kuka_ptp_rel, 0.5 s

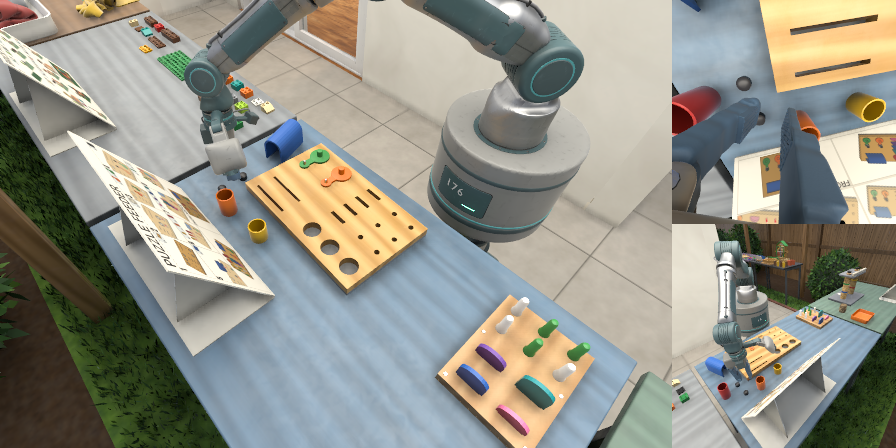R joints 37 56 71 9 54 -15, 595 -381 78, 6 11 -99, 45 89 13, 31. Torso joints 162. Base. Camera 853 294 729, -41 -47 -78, -76 65 1

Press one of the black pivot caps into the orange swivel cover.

PTP_REL {A1 -0.20, A2 7.98, A3 -12.07, A4 -0.25, A5 3.90, A6 3.82}
